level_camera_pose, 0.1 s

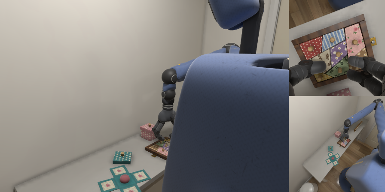R 137 508 1038, 0 100 0, -92 0 -40, 41, tips 0 -32 161, 15 31 163, -15 31 163. Base. Camera 578, 0 24 97, 100 -2 0
R534627509500600500408500460041t500500500i500500500m500500500 B500500500

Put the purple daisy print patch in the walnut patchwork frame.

R534616510500600500408500460055t500494502i500507503m500507503
